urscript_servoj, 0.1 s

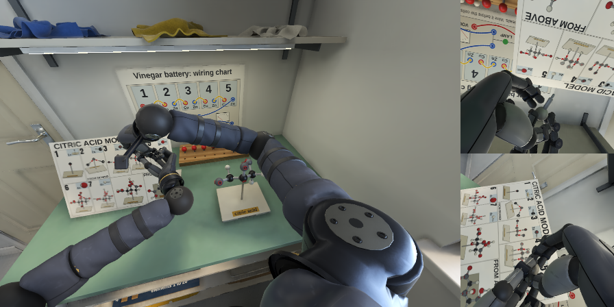R joints 75 35 -58 111 41 -84 27, 602 -107 276, 38 -18 -91, 82 51 25, 15, tips 15 31 125, 23 60 125, 6 61 125, -10 42 58, -21 41 53. L joints 67 -2 -88 90 -28 -84 -43, 601 -113 267, 82 35 46, -56 69 47, 33, tips 15 -23 124, 24 -71 125, 6 -71 125, -10 -40 66, -21 -39 60. Torso joints 710. Base. Head -42 38. Camera 114 -58 584, 58 -52 -62, -67 -74 0
servoj([1.3105, 0.6067, -1.0140, 1.9455, 0.7085, -1.4626, 0.4799]) # right
rq_move(216) # right
set_thumb([0.015, 0.031, 0.125]) # right
set_index([0.023, 0.060, 0.125]) # right
set_middle([0.006, 0.061, 0.125]) # right
set_ring([-0.010, 0.042, 0.058]) # right
set_little([-0.021, 0.041, 0.053]) # right
servoj([1.1710, -0.0396, -1.5444, 1.5768, -0.4829, -1.4648, -0.7451]) # left
rq_move(167) # left
set_thumb([0.015, -0.023, 0.124]) # left
set_index([0.024, -0.071, 0.125]) # left
set_middle([0.006, -0.071, 0.125]) # left
set_ring([-0.010, -0.040, 0.066]) # left
set_little([-0.021, -0.039, 0.060]) # left
set_torso([0.710])
set_base([0.000, 0.000, 0.0000])
set_head([-0.7315, 0.6693])

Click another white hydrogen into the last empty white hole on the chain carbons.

rq_move(255) # right
set_thumb([0.015, 0.037, 0.123]) # right
set_index([0.024, 0.058, 0.125]) # right
set_middle([0.006, 0.056, 0.123]) # right
servoj([1.1707, -0.0399, -1.5447, 1.5760, -0.4836, -1.4644, -0.7452]) # left
rq_move(171) # left
set_thumb([0.015, -0.024, 0.124]) # left
set_index([0.024, -0.069, 0.125]) # left
set_middle([0.006, -0.069, 0.125]) # left
set_base([0.000, 0.000, -0.0003])
set_head([-0.7301, 0.6692])
